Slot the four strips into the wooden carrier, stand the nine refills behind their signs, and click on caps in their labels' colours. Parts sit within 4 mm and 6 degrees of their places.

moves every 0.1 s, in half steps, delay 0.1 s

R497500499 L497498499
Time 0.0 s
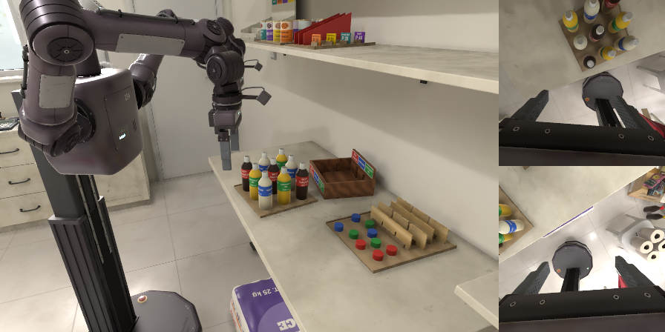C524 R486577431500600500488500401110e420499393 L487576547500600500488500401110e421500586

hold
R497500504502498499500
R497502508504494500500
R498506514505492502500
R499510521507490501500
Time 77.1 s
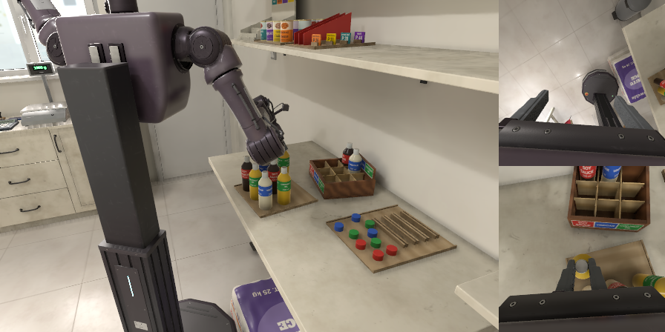C524 R535621555547587512525500403021e508580457 L372538594500600500596500473110e324462536

R577450470500500500500
R585454469
R591462468
R596470468
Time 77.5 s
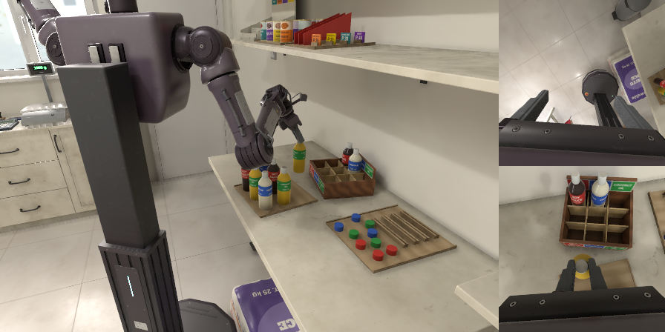C524 R552610548547588512525500403021e500583457 L372537594500600500596500473110e324462536

R597482467
R596492465
R596496465
R599496466
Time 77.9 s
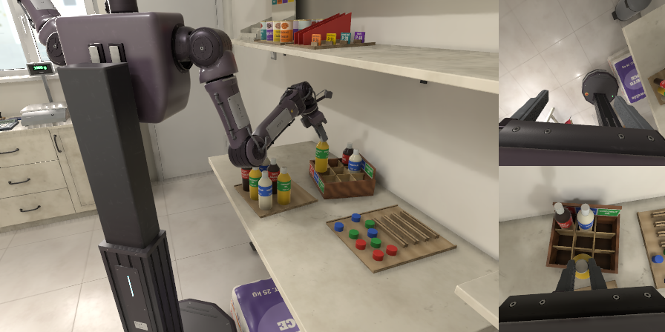C524 R577608540547588512525500403021e496586466 L372537594500600500596500473110e324462536

R599498466
R597498467e540486532
R594498469
R586498470
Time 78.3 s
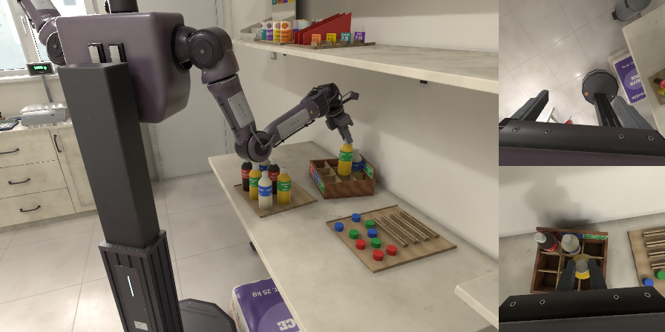C524 R596608534547588512525500403021e500585472 L372537594500600500596500473110e324462536

R562498477
R539494484
R516494492
R501494497
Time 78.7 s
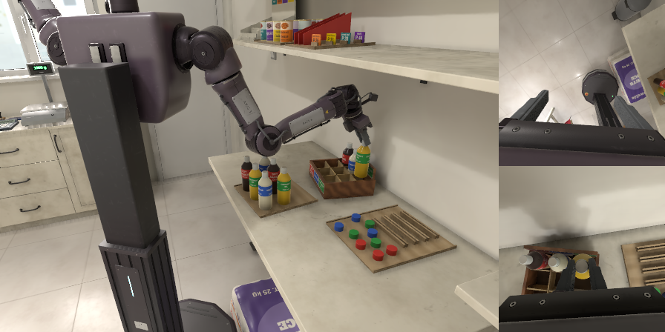C524 R608609529547588513525501403021e507582476 L372537594500600500596500473110e324462536

hold
hold
hold
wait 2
R497494499
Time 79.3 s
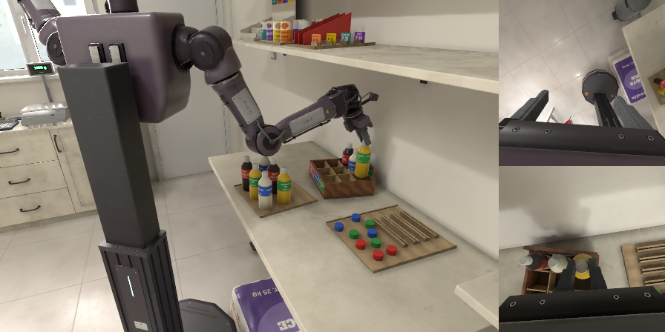C524 R608609529547587512525500403021e508581476 L372537594500600500596500473110e324462536

hold
hold
R495496498
hold
R496510497
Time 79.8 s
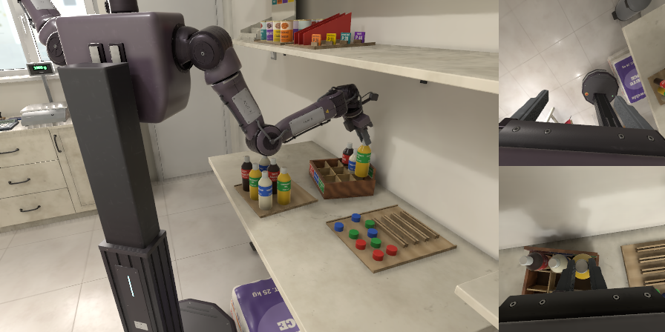C524 R608609529547587512525500403021e508581476 L372537594500600500596500473110e324462536

R497532499
R497552499
R497562499
R497554499
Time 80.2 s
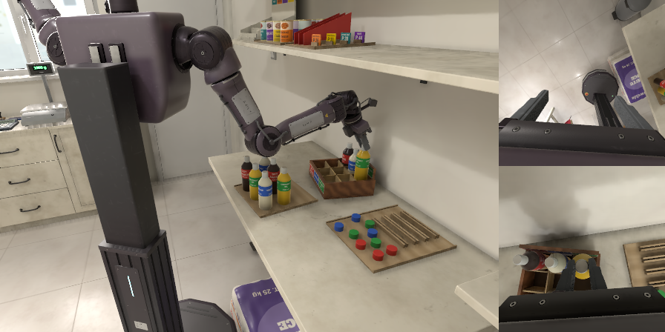C524 R608616529547587512525500403021e507582474 L372537594500600500596500473110e324462536

R496536497
R496518497
hold
hold
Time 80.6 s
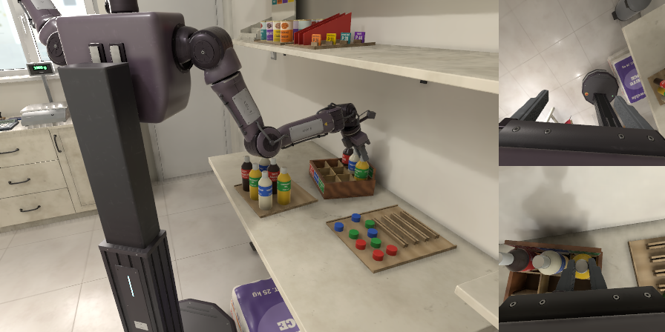C524 R608625529547587512525500403021e507582473 L372537594500600500596500473110e324462536

hold
hold
R497500499500500500515
hold
hold
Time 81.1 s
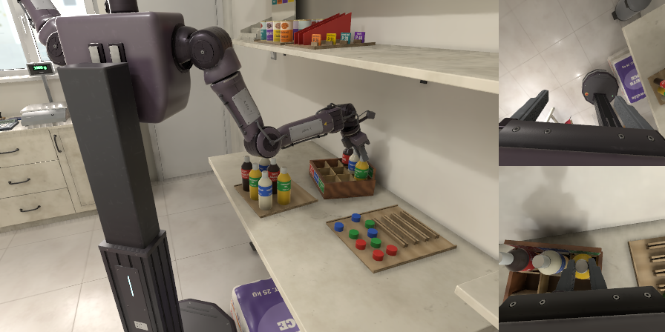C524 R608625529547587512525500403021e507582472 L372537594500600500596500473110e324462536

R499500498
hold
hold
R497486499
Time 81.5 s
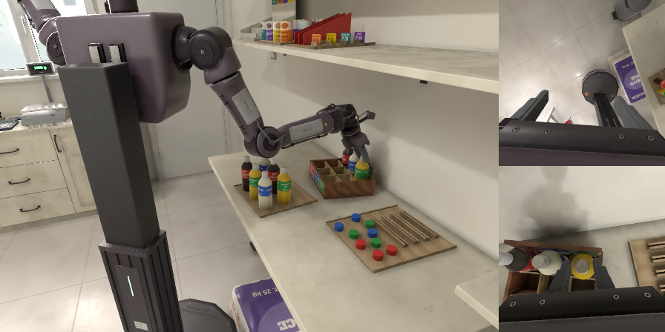C524 R608626529547587512525500403036e507582472 L372537594500600500596500473110e324462536

R496466497
R498454496
R499456498
R497470499
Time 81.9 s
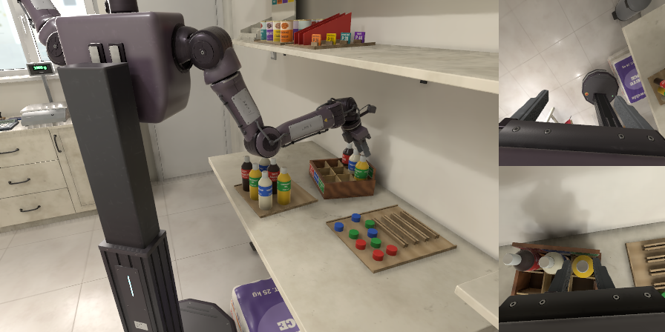C524 R608619529547587512525500403036e507582473 L372537594500600500596500473110e324462536

R497486499
hold
hold
B497503500
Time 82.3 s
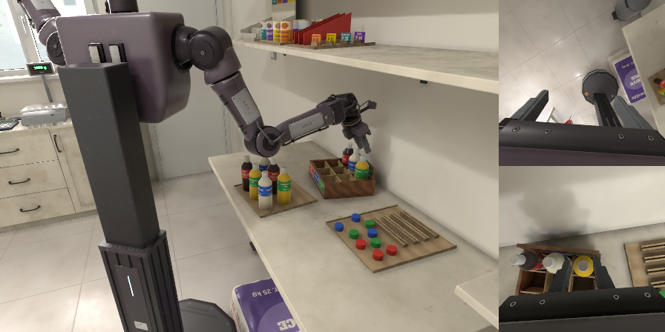C524 R608616529547587512525500403036e507582474 L372537594500600500596500473110e324462536

B489512498
B480523497
B476528497
B480523498
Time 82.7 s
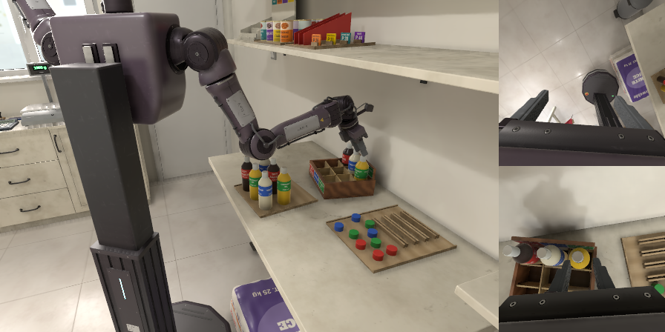C524 R602617525547588512524500403036e501582471 L367537591499600500596501472110e318462533

B489512499
hold
hold
hold
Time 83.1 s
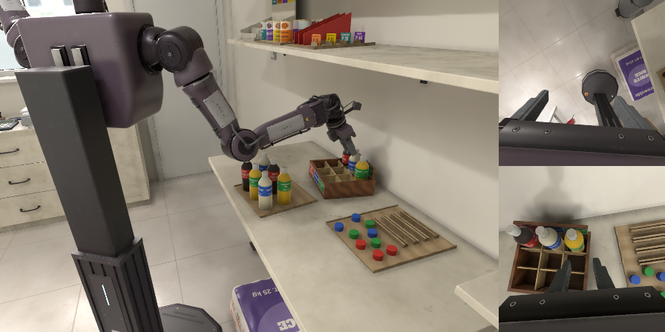C524 R593615520548587512524500403036e493582467 L357537587501600500596499472110e311462530

hold
hold
hold
hold
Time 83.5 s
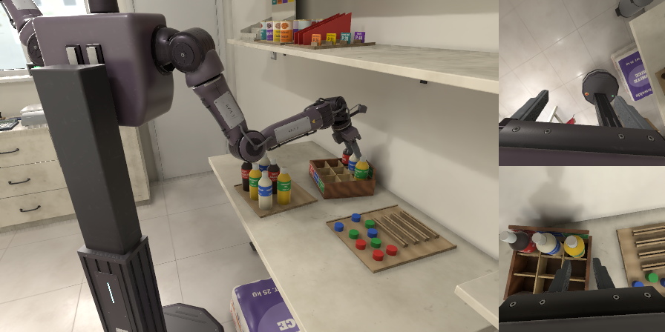C524 R595616521547587512524500403036e493582467 L360537588500600500596500472110e310462530

R500500500
hold
R504504500500500500504 L507500501
R482502495500502500500
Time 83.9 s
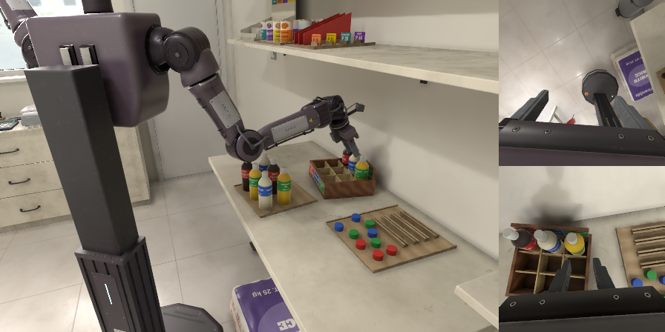C524 R595616521547587512524500403036e494582467 L359538588500600500596500472110e311462530

R455498488500506500500
R426496484500510500500
R406496483500514500500
R399500484500516500500
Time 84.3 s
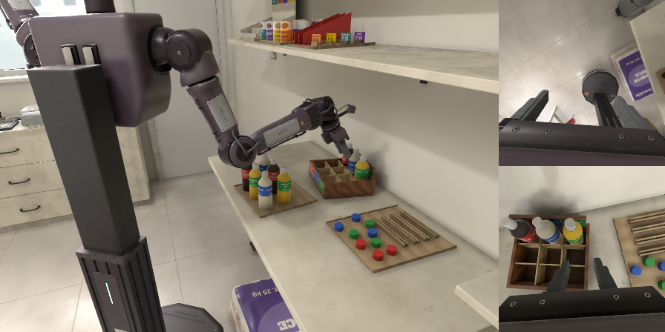C524 R584616519548587509518500402040e488585462 L360537588500600500596500472110e311462530

R399504484500514500500
R399504484501514502500
R398504482499516503500
R398502482498516501500
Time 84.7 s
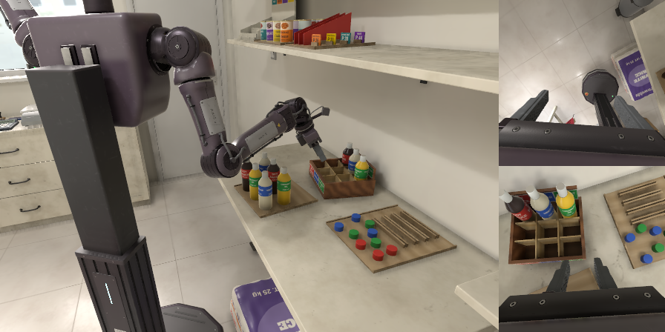C524 R561617516549587504507501400040e478586447 L359537588500600500596500472110e311462530

R398502482500516500500
R401502483501516502500
R408502484499514503500
R430502487498510501500
